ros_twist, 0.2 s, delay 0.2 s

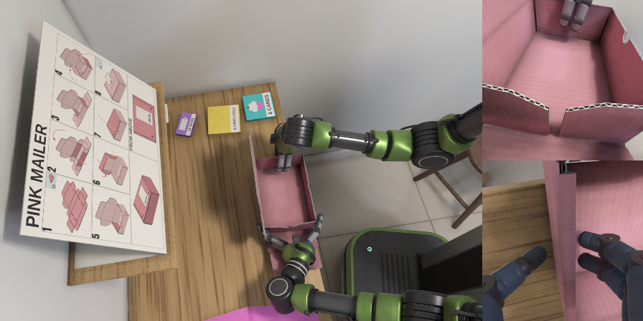R 588 -253 861, 12 22 -97, -24 95 18, 30, tips 0 -24 145, 12 23 146, -12 22 146. L 544 -57 864, 24 -91 -34, -96 -27 2, 126, tips 0 93 134, 12 -93 134, -12 -91 136. Base. Camera 603 267 1966, 9 -42 -90, -99 -10 -5

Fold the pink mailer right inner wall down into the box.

right_twist: {linear: {x: 0.004, y: -0.023, z: 0.068}, angular: {x: 0.05, y: 0.08, z: 0.00}}
right_gripper: {position: 0.030}
right_thumb: {thumb_x: 0.000, thumb_y: 0.000, thumb_z: 0.000}
right_index: {index_x: 0.000, index_y: 0.000, index_z: 0.000}
right_middle: {middle_x: 0.000, middle_y: 0.000, middle_z: 0.000}
left_twist: {linear: {x: 0.000, y: 0.000, z: 0.000}, angular: {x: 0.00, y: 0.00, z: 0.00}}
left_gripper: {position: 0.126}
left_thumb: {thumb_x: 0.000, thumb_y: 0.000, thumb_z: 0.000}
left_index: {index_x: 0.000, index_y: 0.000, index_z: 0.000}
left_middle: {middle_x: 0.000, middle_y: 0.000, middle_z: 0.000}
cmd_vel: {linear: {x: 0.000, y: 0.000}, angular: {z: 0.00}}
